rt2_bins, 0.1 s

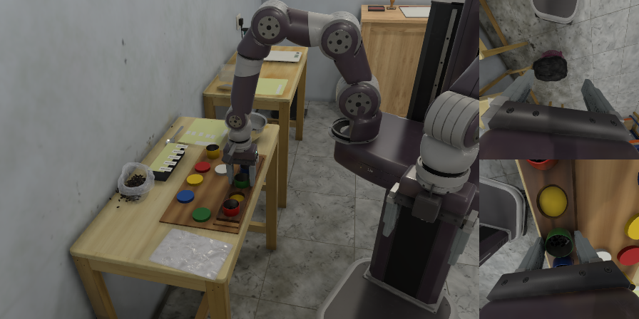R 201 -469 37, 0 1 -100, 45 -89 -1, 58. L 404 89 280, 0 0 -100, 0 100 0, 94. Base. Camera 934 162 755, -63 -55 -55, -63 77 -4

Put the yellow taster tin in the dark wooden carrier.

0 128 127 135 128 128 128 97 128 128 128 128 128 128 0 128 128 128
